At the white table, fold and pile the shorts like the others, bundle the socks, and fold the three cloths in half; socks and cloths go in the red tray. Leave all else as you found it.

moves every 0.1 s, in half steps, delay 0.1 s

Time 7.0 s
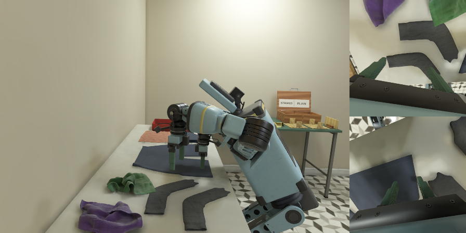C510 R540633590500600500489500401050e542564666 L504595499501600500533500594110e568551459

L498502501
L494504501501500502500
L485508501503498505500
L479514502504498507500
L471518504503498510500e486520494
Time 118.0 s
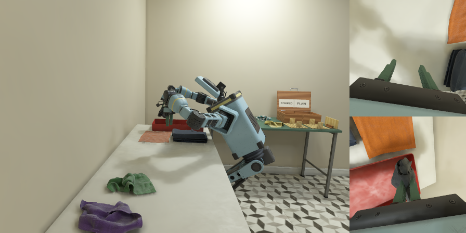C510 R469596859463593501407463503011e563567862 L490598695500600500534500594060e533577640

B509481500
B508482500
B507484500
B506486500
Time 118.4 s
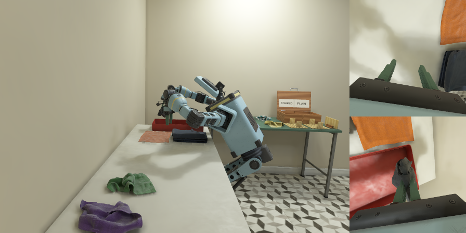C510 R468596869463593501407463503011e562567872 L490598704500600500534500594060e532577650

B506487500
B506488499
B505490499
B504491500
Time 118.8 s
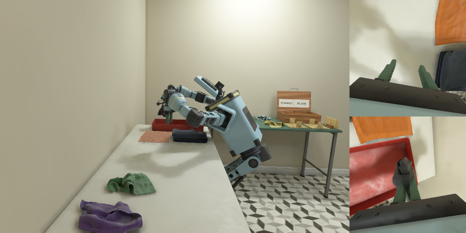C510 R468596875463593501407463503011e562567878 L489598711500600500534500594060e532577656

B503493500
B502494500
B502496500
B502497500
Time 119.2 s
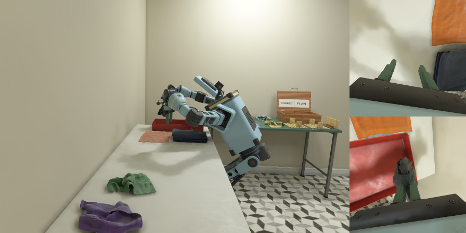C510 R468596879463593501407463503011e562567882 L489598714500600500534500594060e532577660

hold
hold
hold
hold
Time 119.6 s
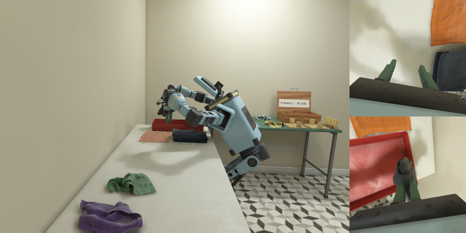C510 R468596880463593501407463503011e562567883 L489598715500600500534500594060e531577661

hold
hold
hold
hold
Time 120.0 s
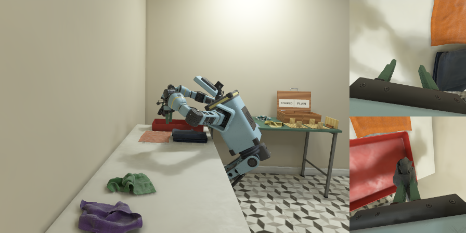C510 R468596880463593501407463503011e562567883 L489598715500600500534500594060e531577661

hold
hold
hold
hold
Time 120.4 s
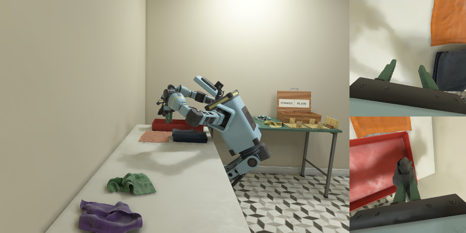C510 R468596880463593501407463503011e562567883 L489598715500600500534500594060e531577661

hold
hold
hold
hold
R497518499
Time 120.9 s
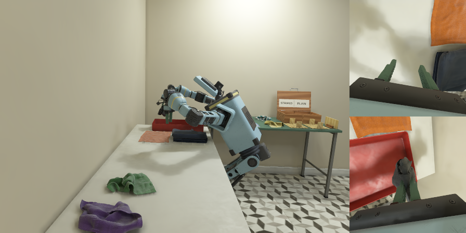C510 R468596880463593501407463503011e562567883 L489598715500600500534500594060e531577661

R495536496499502503500
R493552495
R493558495500502504500
R495564494500502504500
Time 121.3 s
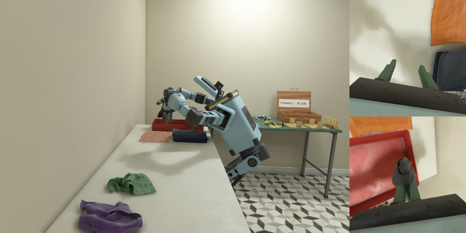C510 R467604879461592501408461504011e562571885 L489598715500600500534500594060e531577661

R496566497500502504500
R496566497500502504500
R496560497500502504500
R498552496500500504500
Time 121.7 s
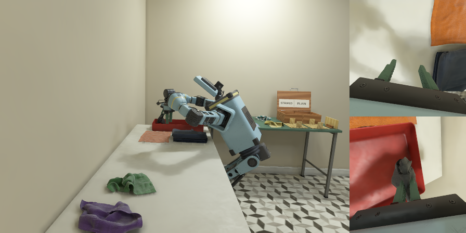C510 R466618878458591502409458504011e564579889 L489598715500600500534500594060e531577661

R499544498500500504500
R504530500498500505500
R511522499499500507500
R514518502500502509500
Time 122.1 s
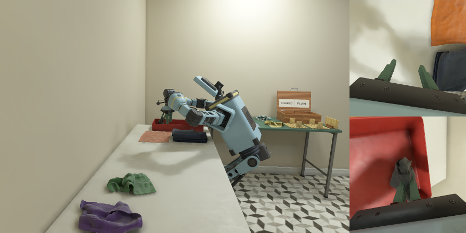C510 R466627878455589502411455504011e565584892 L489598715500600500534500594060e531577661

R518520500500502509500
R520520499500500509500
R521522498500500509500
R526524498500500509500
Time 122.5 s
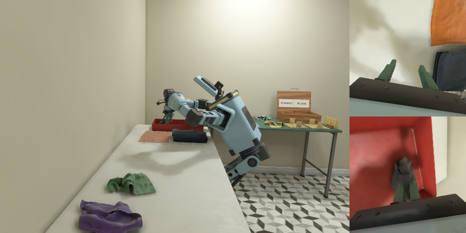C510 R470631878449586503414449504011e571587898 L489598715500600500534500594060e531577661

R529524499500500509500
R530522498500500509500
R530522498499500507500
R529520499499500507500
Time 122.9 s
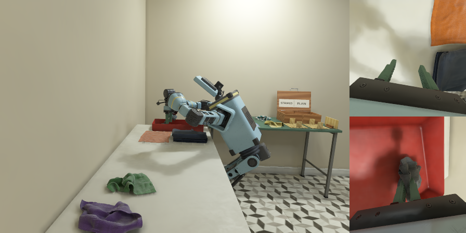C510 R476636877443582503418443504011e578590905 L489598715500600500534500594060e531577661

R529518499499500507500
R528514497500500504500
R526512498499500503500
R522510500499500503500
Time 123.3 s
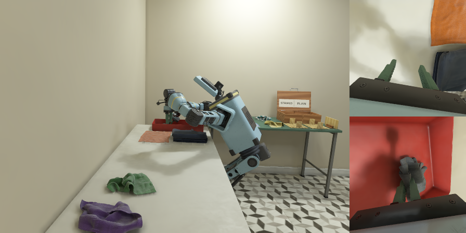C510 R483639877440580503420440503011e584593909 L489598715500600500534500594060e531577661

R521510501
R513506498501502502500
hold
hold
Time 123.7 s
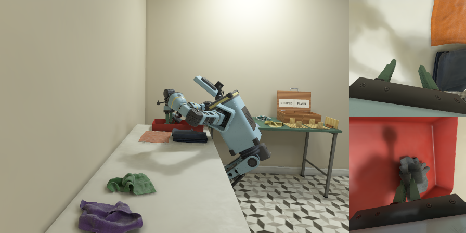C510 R486641876438579503421438503011e587594912 L489598715500600500534500594060e531577661

hold
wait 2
R503498501498500496507
R507498501498500492511
R510496502498500487500
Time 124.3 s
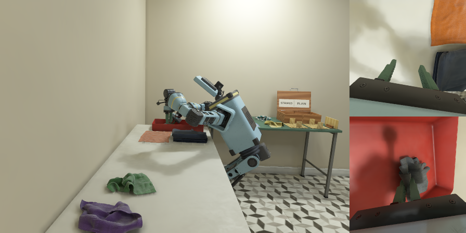C510 R486641876439579503421439504013e587594912 L489598715500600500534500594060e531577661

R512494501500500487515
R513492500501500484500
R514494497501500484514
R514492497499500485500e494480496
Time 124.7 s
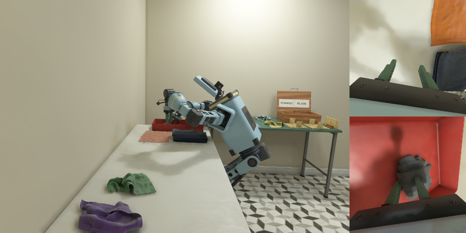C510 R489640877448585503415448504038e586592911 L489598715500600500534500594060e531577661

R513492500499500485510
R512494501498500487500
R511494499499500489500
R513478498500500491500
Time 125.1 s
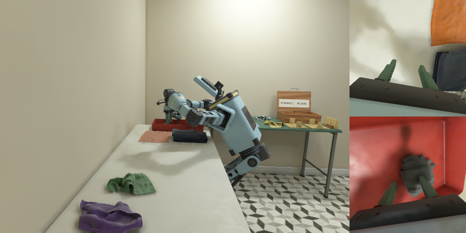C510 R492638876457590502410457504060e584588910 L489598715500600500534500594060e531577661

R516460496500500491500
R513446495501498488500
R509438495500494487500
R503432487500486482500
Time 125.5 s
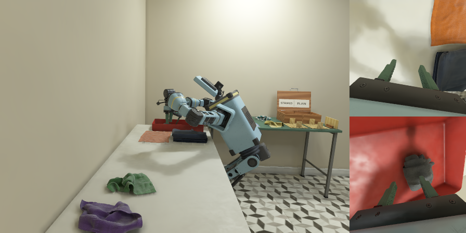C510 R495631876464593502407464504060e583584909 L489598715500600500534500594060e531577661

R496430484501478479500
R488434477502476481500
R483440475502478483500
R480446474502480486500
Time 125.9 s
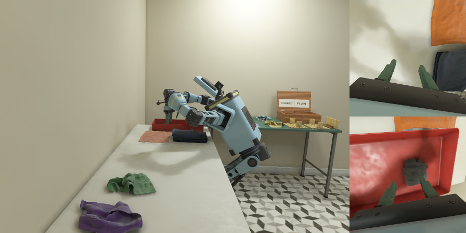C510 R494616872477597498403477490060e576576903 L489598715500600500534500594060e531577661

R480458479503484487500
R487476489501492493500
hold
R501500502
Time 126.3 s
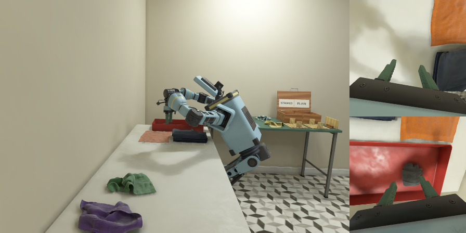C510 R491607868486599497403486479060e569571894 L489598715500600500534500594060e531577661

hold
hold
B500505500
B499513499
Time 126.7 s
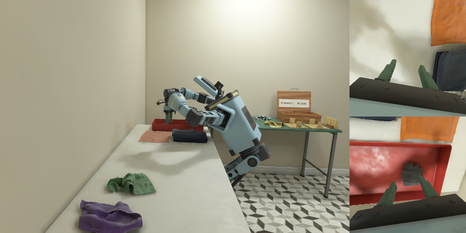C510 R491607868486599497403486479060e569571894 L489598715500600500534500594060e531577661

R498500496 B498521499
B497526499
B497528499
B497525499
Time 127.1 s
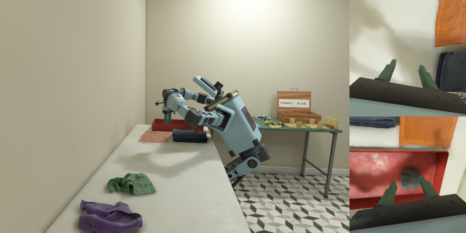C510 R488607861486599497403486479060e567571886 L487598708500600500534500594060e529577653

B498519499
B499510499
hold
hold
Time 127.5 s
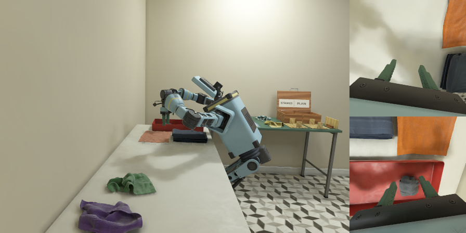C510 R486607852486599497403486480060e565571878 L484598699500600501534499594060e526577645

hold
hold
hold
hold
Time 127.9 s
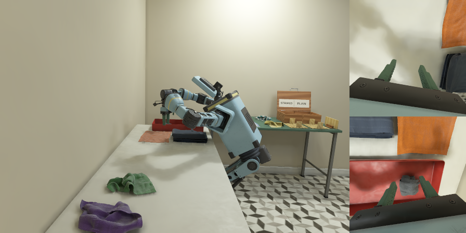C510 R486607853486599497403486480060e565571879 L484598700500600500535500594060e526577646

hold
R503498489502492499500 L486500521501498502500
R507496478502484499500 L471502544502496504500
R509496473502480499500 L463502555501496506500
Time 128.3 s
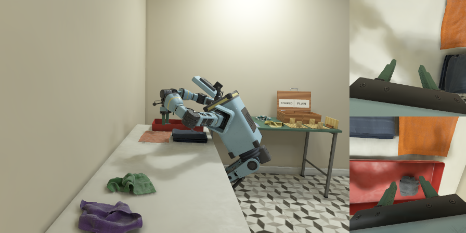C510 R487606851487599497404486476060e565571878 L482598703499600501534500594060e525576647

R509498473504478498500 L462502558501496506500
R509498469504476498500 L462502562501496506500
R509498464504474498500 L460504566501494506500
R508498462504472498500 L456506572502494508500
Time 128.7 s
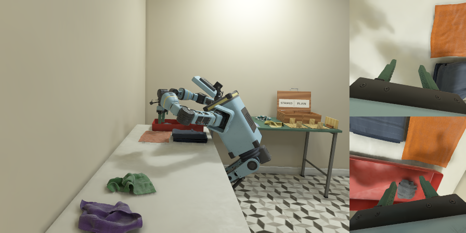C510 R489606845488599498409488459060e564570877 L474598716495600501530500595060e517574656

R508498460504472498500 L454506577502494508500e461484560
R508498455504470498500 L453506583502494508500e465480563
R507498452504468500500 L452508586503494510500
R505500448506466499500 L452510590503494510500
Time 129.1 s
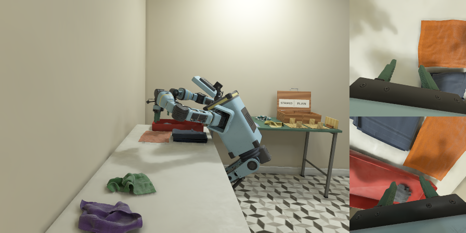C510 R491606836490599498421491440060e562570874 L464600734490599502526501597060e508571669

R501500445505464497500 L453510592502492508500
R498500445504464498500 L454510594503492510500
R497502445504464500500 L456514594503492510500
R498506443505464502500 L458516593503492510500
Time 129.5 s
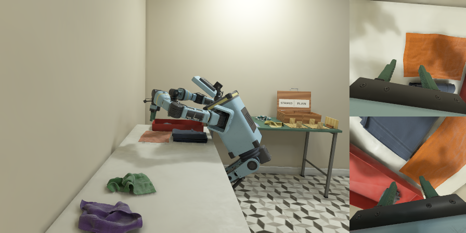C510 R491606824491600500440494420060e558569868 L453602754483599503520500598060e501569687

R495510442504466503492 L461518590503492510492
R495514442504466503500 L463522586500492509500
R495516446504468503491 L467524580500492509488
R494518449504470503500 L471524575502492508500
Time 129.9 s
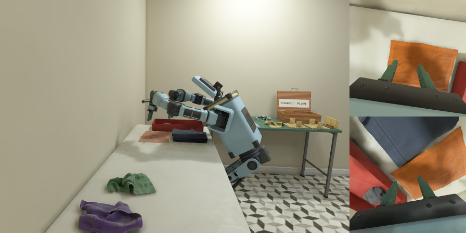C510 R490608811489599501463497407046e554569860 L445606774477597502514501599046e498570707

R493516452504474503500 L472524568502494508500
R494516454504474503500 L475524565501494506500
R495516455501476502500 L477522561501494506500
R495516460501478502500 L481520555501494506500
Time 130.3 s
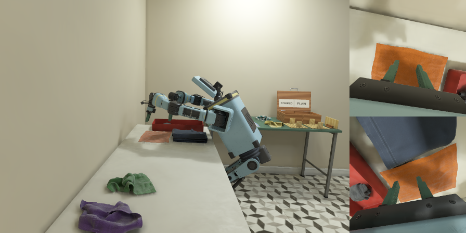C510 R488612800487599501483499401046e550571853 L439611789473596502508500600046e499572725

R496516462501480502500 L484518548501496506500
R497510477501488502500 L490510530
L497504511
hold
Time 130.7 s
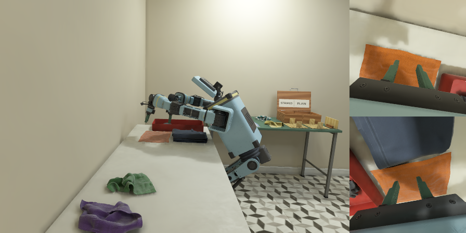C510 R488614794486599500495500400046e548572848 L436614797470595502506500600046e502574738

hold
hold
hold
R492516497 L494516496
R484534495 L487534493
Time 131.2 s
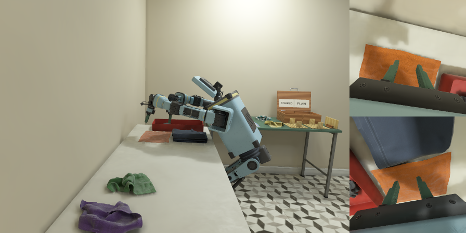C510 R488614794486599500494500400046e548572848 L436614797469595502506500600046e502574738

R480550492501500497500 L482550491
R480556492 L483556493500498500500
R487562496 L489562497
R494566496500498500500 L495564498
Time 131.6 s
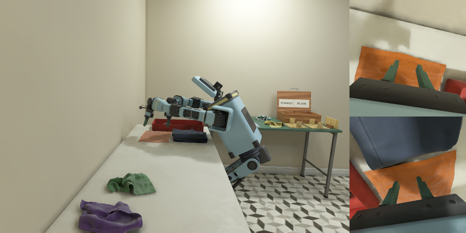C510 R484624793487599501494500400046e547577845 L433624796470595502505500600046e502579738

R497564499 L496564497
R498558501500500500500 L499558498
R500552500 L500552500
R502542499 L500542500
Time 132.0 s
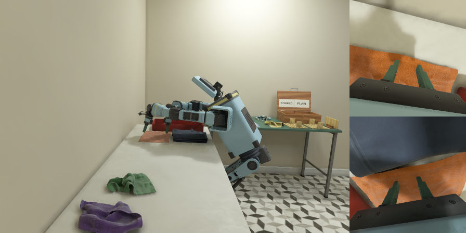C510 R483638793488599501495500400046e546585844 L432638795469595502505500600046e501586738

R500524500 L501524502
R500508500
hold
hold
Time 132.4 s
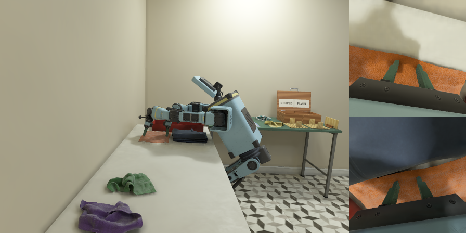C510 R483644793488599501495500400046e546588844 L432644795469595502505500600046e501589738

R500504500 L500504500
R500510500 L500510500
R500514500 L499514498
R500516500 L500514500
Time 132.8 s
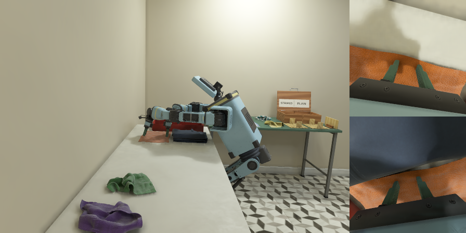C510 R483645793488599501495500400046e546589844 L432645795470595502505500600046e501589738

R500516500 L500512500
R500512500 L500514500
R500514500
hold
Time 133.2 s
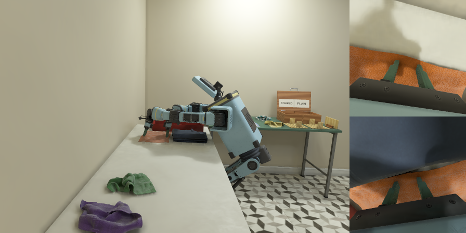C510 R483646792487599501495500400046e546590844 L432646795469595502505499600045e501590738

hold
R500512500499500498490 L500512500497500499491
R500510500499500498490 L500510500497500499490
R498510501499500498494 L500510500497500499490
L498510496499500498497
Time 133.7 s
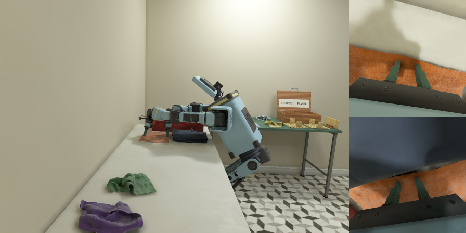C510 R483646792487599500495500400036e546590844 L432646796469595502505499600036e501590738

R500510500
hold
R500510500500500500493 L500510496497500499492
hold
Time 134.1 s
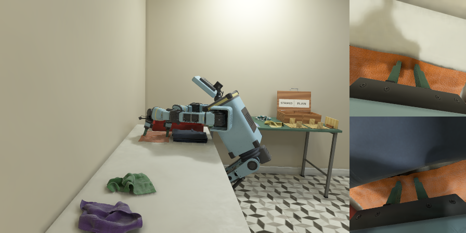C510 R483646793488599500495499400032e546590844 L432646796469595503505499600033e501590738

hold
hold
R498510501500500500494 L498510496497500499495
hold
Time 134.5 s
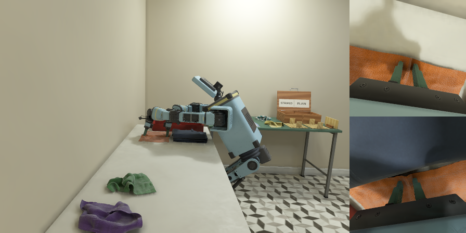C510 R483646792488599500495500400021e546590844 L432646796469595502505499600021e501590738

hold
hold
R498510501502500499493 L499510498500500500492
hold
L498510496
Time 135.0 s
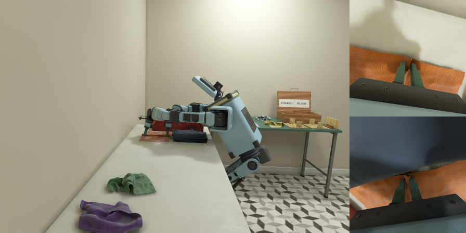C510 R483646793488599501495500400014e546590844 L432646796469595502505499600013e501590738

hold
R500510500500500500493 L498510496497500499493
R500510500500500500493 L498510496497500499493
hold
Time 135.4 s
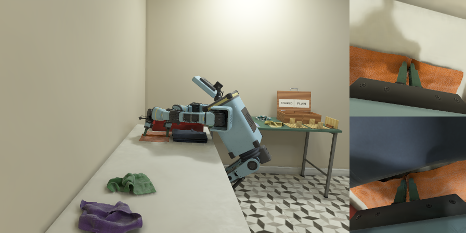C510 R483646792487599501495500400007e546590844 L432646795469595502505500600005e501590738

R499510503499500498500
hold
hold
hold
